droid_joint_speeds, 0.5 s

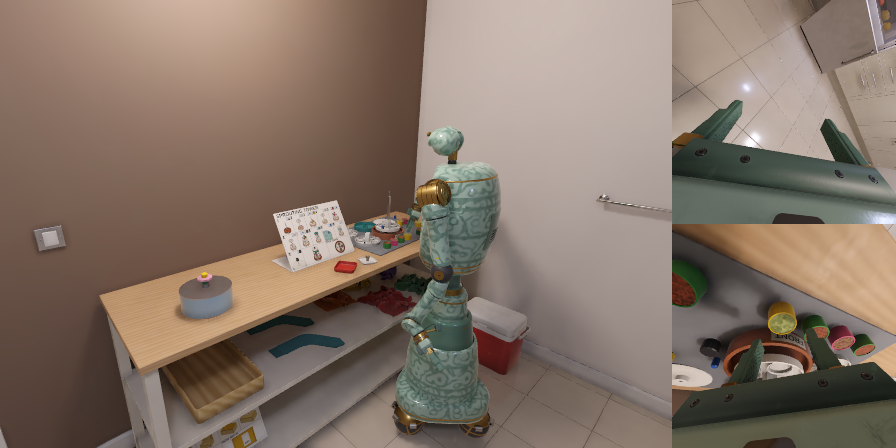R joints 37 83 -63 128 73 -62 44, 356 -336 940, 31 15 -94, -43 90 0, 60. L joints -14 2 3 46 12 -93 61, -77 325 589, -75 26 -60, -18 80 57, 110. Torso joints 408. Base. Camera -395 1623 1621, 52 -80 -30, -84 -54 0

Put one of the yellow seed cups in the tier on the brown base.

[-0.13, -0.14, -0.07, -0.17, -0.23, 0.13, -0.01, 0.46, 0.00, 0.00, 0.00, 0.00, 0.00, 0.00, 0.00, 0.00, 0.000, 0.000, 0.000, 0.000]
